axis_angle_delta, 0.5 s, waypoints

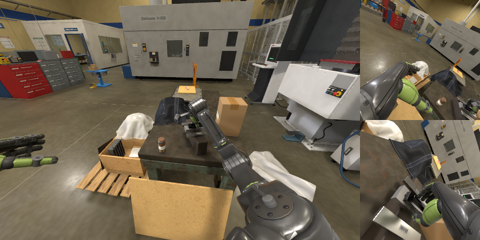R 527 -510 139, -7 -35 -93, 93 -37 7, 43, tips 15 18 124, 22 76 126, 4 76 126, -13 74 122, -28 76 110. L 459 75 334, 27 -88 -40, -96 -29 -2, 96, tips 15 12 123, 21 -106 124, 4 -106 125, -13 -107 122, -28 -104 102. Camera 94 -56 540, 68 -52 -51, -61 -79 0

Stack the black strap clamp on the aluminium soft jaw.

right position: -0.3 0.1 4.4; gripper: 4.1; thumb: 0.0 0.1 0.1; index: 0.0 -0.2 0.0; middle: 0.0 -0.1 0.0; ring: 0.0 0.0 0.0; little: 0.0 0.1 0.0
left position: 0.0 0.0 0.0; rotation: -0.61 -0.79 -0.07 0.1
